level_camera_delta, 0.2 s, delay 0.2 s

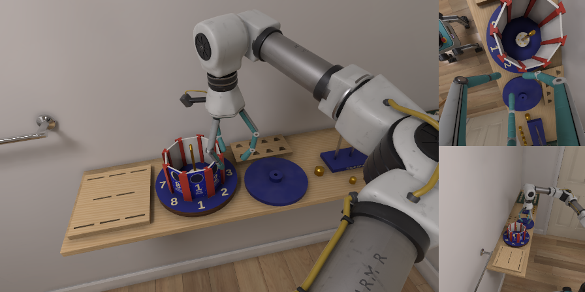R -4 444 494, 2 100 4, 56 -4 82, 57, tips 0 -35 199, 30 18 199, -30 17 199. Base. Camera 592, -4 64 77, 100 7 0

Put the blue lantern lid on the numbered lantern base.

R611539538496499502501t500500500i500500500m500500500 B500500500
